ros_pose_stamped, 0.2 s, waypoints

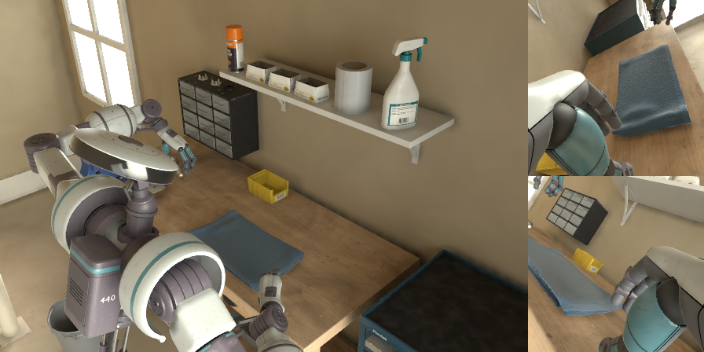R 446 -66 77, 47 41 -78, 59 50 63, 49, tips 21 24 153, 30 93 154, 6 93 154. L 561 599 235, 3 -8 -100, -34 94 -9, 50, tips 22 -23 153, 30 -93 154, 6 -94 155. Camera -391 -1009 1255, 57 65 -50, 74 -67 -3
right_pose: {position: {x: 0.4455, y: -0.0664, z: 0.0771}, orientation: {x: 0.395, y: 0.856, z: 0.305, w: 0.137}}
right_gripper: {position: 0.0488}
right_thumb: {thumb_x: 0.0212, thumb_y: 0.0236, thumb_z: 0.1531}
right_index: {index_x: 0.0297, index_y: 0.0926, index_z: 0.1544}
right_middle: {middle_x: 0.0061, middle_y: 0.0929, middle_z: 0.1542}
left_pose: {position: {x: 0.5612, y: 0.5993, z: 0.2353}, orientation: {x: -0.174, y: 0.984, z: -0.042, w: 0.009}}
left_gripper: {position: 0.0503}
left_thumb: {thumb_x: 0.0216, thumb_y: -0.0227, thumb_z: 0.1531}
left_index: {index_x: 0.0296, index_y: -0.0930, index_z: 0.1542}
left_middle: {middle_x: 0.0059, middle_y: -0.0938, middle_z: 0.1546}

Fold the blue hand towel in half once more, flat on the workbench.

right_pose: {position: {x: 0.4695, y: -0.0449, z: 0.0790}, orientation: {x: 0.408, y: 0.867, z: 0.259, w: 0.124}}
right_gripper: {position: 0.0493}
right_thumb: {thumb_x: 0.0214, thumb_y: 0.0232, thumb_z: 0.1531}
right_index: {index_x: 0.0297, index_y: 0.0928, index_z: 0.1543}
right_middle: {middle_x: 0.0061, middle_y: 0.0931, middle_z: 0.1541}
left_pose: {position: {x: 0.5621, y: 0.6002, z: 0.2349}, orientation: {x: -0.175, y: 0.984, z: -0.042, w: 0.009}}
left_gripper: {position: 0.0507}
left_thumb: {thumb_x: 0.0214, thumb_y: -0.0225, thumb_z: 0.1530}
left_index: {index_x: 0.0296, index_y: -0.0929, index_z: 0.1542}
left_middle: {middle_x: 0.0058, middle_y: -0.0942, middle_z: 0.1542}
